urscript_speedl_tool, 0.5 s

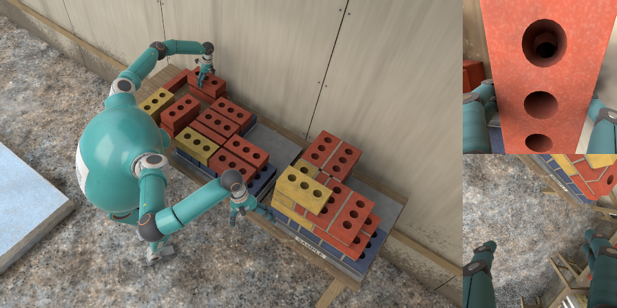R 118 1236 621, 35 93 -12, 94 -35 0, 126, tips 0 -75 146, 12 74 147, -12 74 147. L -93 1590 1704, -5 100 -6, 61 7 79, 96, tips 0 61 146, 12 -52 147, -12 -52 147. Base. Camera 1704, 3 80 59, 100 -4 0

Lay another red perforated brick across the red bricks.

speedl(in_tool([0.000, 0.000, 0.000, 0.00, 0.00, 0.00]), a=5) # right
rq_move(0) # right
set_thumb([0.000, 0.000, 0.000]) # right
set_index([0.000, 0.000, 0.000]) # right
set_middle([0.000, 0.000, 0.000]) # right
speedl(in_tool([0.000, -0.006, -0.090, 0.00, 0.00, 0.00]), a=5) # left
rq_move(90) # left
set_thumb([0.000, 0.000, 0.000]) # left
set_index([0.000, 0.000, 0.000]) # left
set_middle([0.000, 0.000, 0.000]) # left
set_base([0.000, 0.000, 0.000])
